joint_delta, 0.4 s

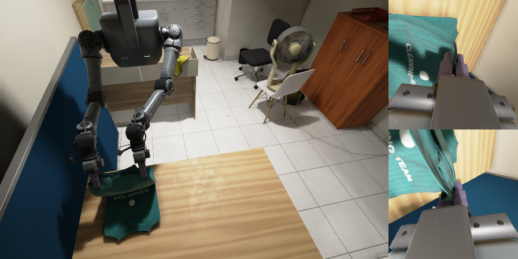R joints 41 2 -3 62 -10 -65 -81, 773 -232 1014, 61 3 -79, 79 4 62, 9. L joints 53 -15 -31 40 14 -61 113, 762 -18 1013, 62 3 -79, 79 4 62, 10. Torso joints 517. Base. Camera 1245 129 1838, -65 14 -75, 20 98 1

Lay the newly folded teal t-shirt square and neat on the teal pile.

R502500500501500497500498 L503501500500496498503497 T476
